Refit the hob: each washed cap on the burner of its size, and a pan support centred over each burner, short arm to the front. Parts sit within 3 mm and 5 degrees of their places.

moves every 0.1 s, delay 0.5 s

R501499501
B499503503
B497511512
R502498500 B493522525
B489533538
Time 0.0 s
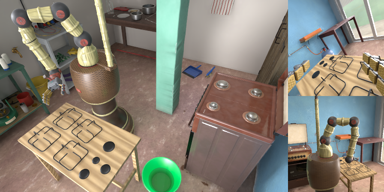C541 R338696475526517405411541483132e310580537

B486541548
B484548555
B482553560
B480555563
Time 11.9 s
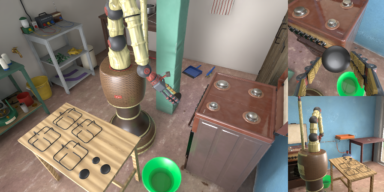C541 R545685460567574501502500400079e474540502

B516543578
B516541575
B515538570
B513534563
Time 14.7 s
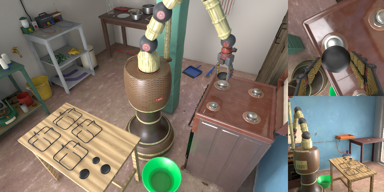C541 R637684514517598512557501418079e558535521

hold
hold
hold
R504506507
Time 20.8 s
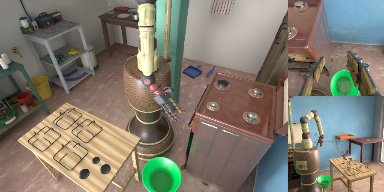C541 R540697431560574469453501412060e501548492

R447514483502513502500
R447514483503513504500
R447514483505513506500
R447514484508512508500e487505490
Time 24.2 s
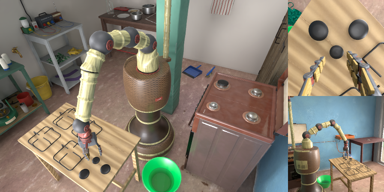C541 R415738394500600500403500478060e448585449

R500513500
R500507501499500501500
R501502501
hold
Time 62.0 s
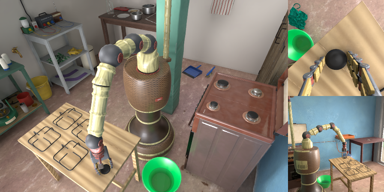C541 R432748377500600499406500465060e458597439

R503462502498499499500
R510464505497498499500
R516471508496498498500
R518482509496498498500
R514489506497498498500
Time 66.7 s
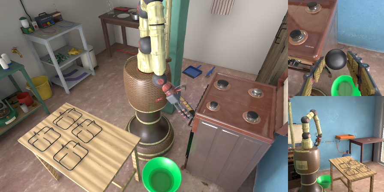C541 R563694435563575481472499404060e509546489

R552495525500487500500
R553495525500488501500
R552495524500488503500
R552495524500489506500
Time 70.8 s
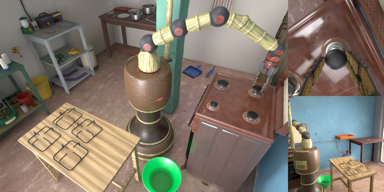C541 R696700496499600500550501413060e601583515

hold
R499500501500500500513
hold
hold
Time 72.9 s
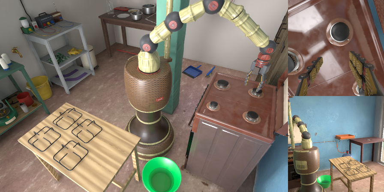C541 R676691487505600499561496421073e587562512

R484499494
R492499498499499500500
hold
hold
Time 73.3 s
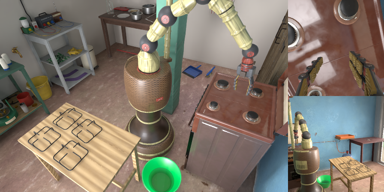C541 R655692479515599495568486428073e573550509

hold
R486498495499499498460
R473498489497497497460
R458499483495496495460
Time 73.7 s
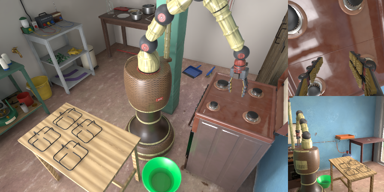C541 R648692475518598493570482431073e568547508

R451499480494495494500
R447499478493495495500
R447499477492496496460
R448500478491497496466
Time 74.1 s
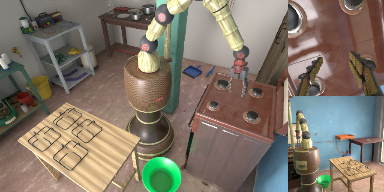C541 R646692475519598492570481432073e567546508

R448500478491497496500
R447500477490497497500e480493489
R445500475490498497500
R444499473489499498500
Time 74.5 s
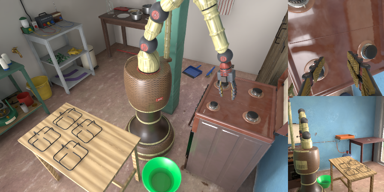C541 R627692467528595486573470439059e555540506

R444500475489499499500
R445499476488500500500
R445500476488500500500
R445500476487501501500
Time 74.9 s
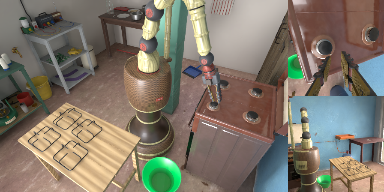C541 R606693458534591475573458447025e544536504

R446500476487501502500
R446500476487502504500
R445501477488503505500
R445503478489503506500
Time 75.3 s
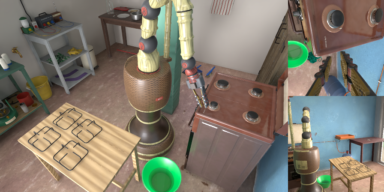C541 R583693448537585461573448456025e534535500

R445506479491503507500
R444508480493503508500
R443509482495503509500
R443509485496503510500
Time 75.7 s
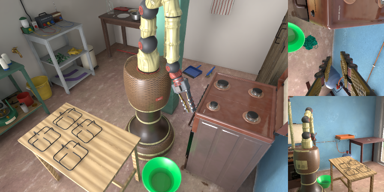C541 R560693438535577447574442465025e525537494

R442509488496504511500
R442509490497504511500
R442509492498504511500
R442509493498503511500
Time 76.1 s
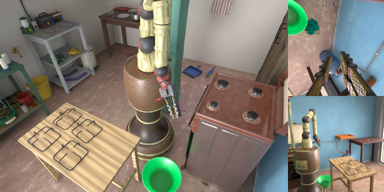C541 R537696430526572436578445470025e515542486

R441509496499503511500
R441510497500503510500
R441509498500503510500
R441509498500503511500
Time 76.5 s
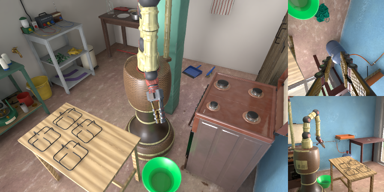C541 R512700425514572432584455470025e502546480

R441510499501503511500
R442510499502502511500
R442509499502502511500
R442508499502502511500
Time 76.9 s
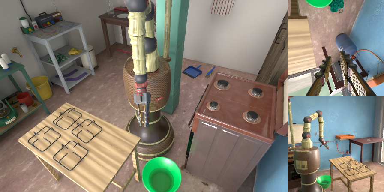C541 R488704423501572431589467467025e488550477

R441509499502501510500
R441509499503502509500
R441509499503503507500
R442508499502504505500
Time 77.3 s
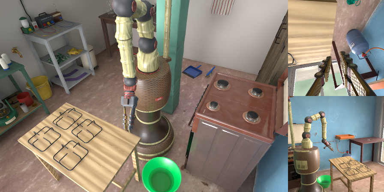C541 R463709423489572431592481465025e474554477

R442509500501506504500
R442509500501507502500
R442508499500507501500
R441508499500507501500
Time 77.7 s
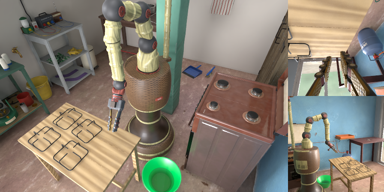C541 R439713423478572434593494463025e461559479

R443509500500507501500
R448510500500506501500
R456513500500505500500
R471515500500504500500
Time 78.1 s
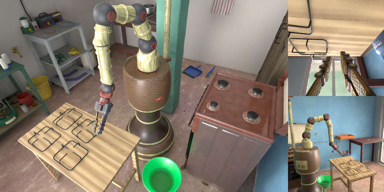C541 R414717423470572437590500457025e449565481

R484515501
R496510501
R500503501
hold
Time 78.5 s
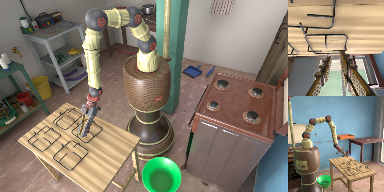C541 R391722423465571440586500449025e438571483

hold
hold
hold
hold
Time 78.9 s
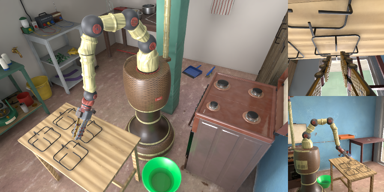C541 R382728423463572441585500447025e432578483

R502499500
hold
hold
hold
R499510498
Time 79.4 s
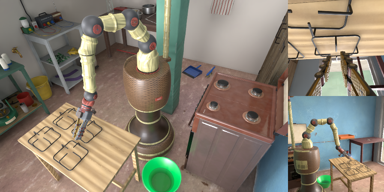C541 R382728423462572441584500446025e432578483

R497522495
R496530494
R494527493
R496519495
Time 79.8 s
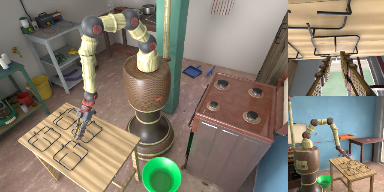C541 R382728422462572441584500446025e432578482

R498510498
R500503500
hold
hold
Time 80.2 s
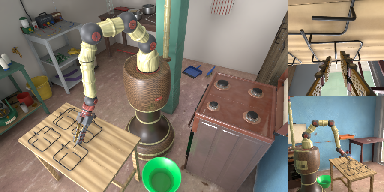C541 R381738420463572441584500446025e430586479

R500498501501500500475
hold
hold
hold
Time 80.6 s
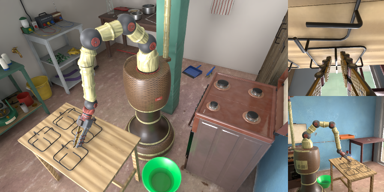C541 R380743418462572441584500446025e428592477

hold
hold
hold
hold
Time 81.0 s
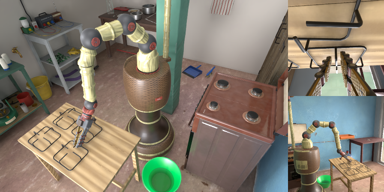C541 R380743418462572442584501446020e428592477

hold
hold
hold
hold
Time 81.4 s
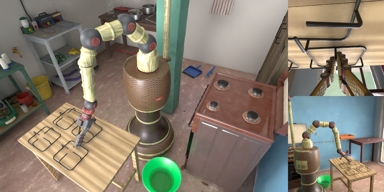C541 R380743418463572442584501446006e428592477

R500489501
R500480501
R500469500499500501500
R501466501
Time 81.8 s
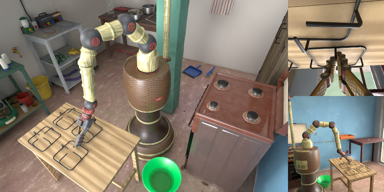C541 R380743418463572442584500446005e428592477

R502470501
R503479501
R502489500
hold
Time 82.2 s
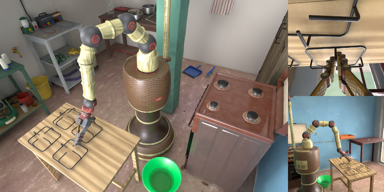C541 R380737419463572442584501446005e430586479

hold
hold
R511489502499498500500
R523481503
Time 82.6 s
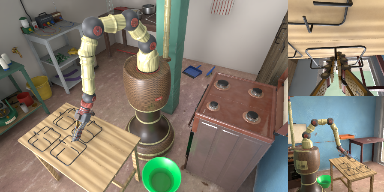C541 R381728419462572442584501446005e433579481

R538479503499497501500
R549483503500495501500
R554485503500494500500
R555485503499493499500
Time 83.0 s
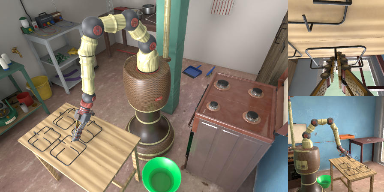C541 R381728418463572442585501447005e433579481

R556485503499493500500
R557486504499492500500
R557485503499492500500
R557485503499491499500
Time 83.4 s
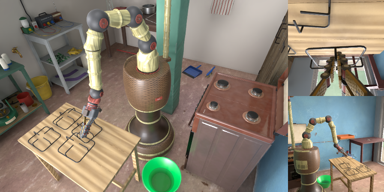C541 R401720419466572440588501452005e444569481

R557485503499491499500
R557485504499490500500
R557485503499489500500
R557485503500489499500
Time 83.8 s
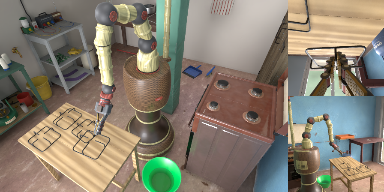C541 R421715420472572436592501460005e453563480

R557485503500489499500
R557485503499488500500
R557485504499488500500
R557485504499487499500
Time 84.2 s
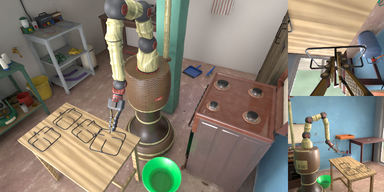C541 R445710421480572433596501472005e465557480

R557484503499487499500
R557484503499487499500
R557485504499487499500
R557485505499486499500
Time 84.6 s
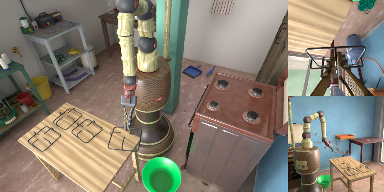C541 R469704421490572431599501488005e479551482

R557485505499486499500
R556484506500486499500
R556485507500486499500
R556485508499486499500
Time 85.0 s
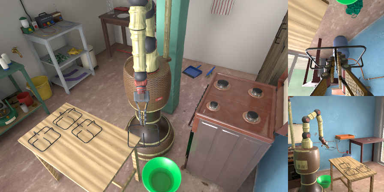C541 R493699422503572431600501505005e492546485

R557487508499486499500
R557489509499486499500
R557492509499486499500
R557494510500486499500
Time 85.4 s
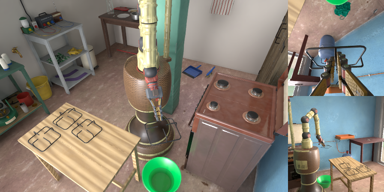C541 R517693424516572433597501524005e503541491

R557495509500487499500
R557495510500488499500
R557494510499488499500
R557494510500488499500
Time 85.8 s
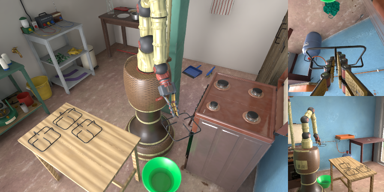C541 R544689428530572437590501544005e514538497

R557494509500488498500
R557494510500489498500
R557494510499490499500
R557494510499490499500
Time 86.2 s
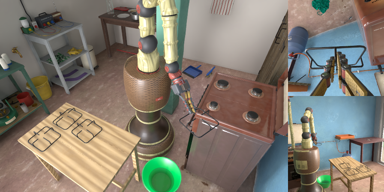C541 R565688432539572443582501557005e521538499

R557494509500491499500
R557494509500491498500
R557494510500492498500
R557494510500492499500
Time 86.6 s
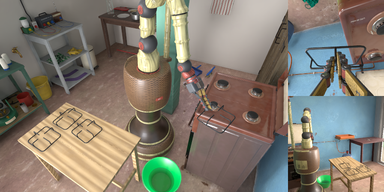C541 R592686436548572450571501570005e532539501

R557493509499493499500
R556494509499494499500
R551495509500494498500
R545497508500495498500
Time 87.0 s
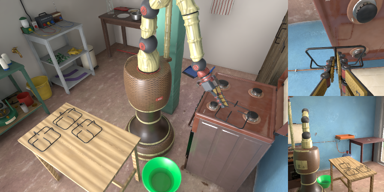C541 R613685440553572456563501578005e539541502

R532501506500496499500
R521504504
R509502502
R502500501
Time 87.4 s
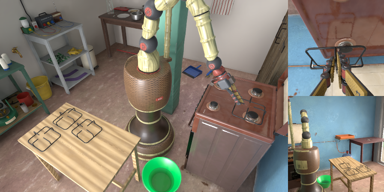C541 R637684443557573461556501583005e550544502

hold
R498497500499499499500
hold
R499498500500500499500
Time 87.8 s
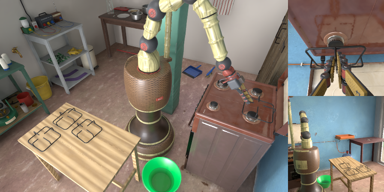C541 R650686446559573464552500585005e558549502

hold
hold
hold
hold
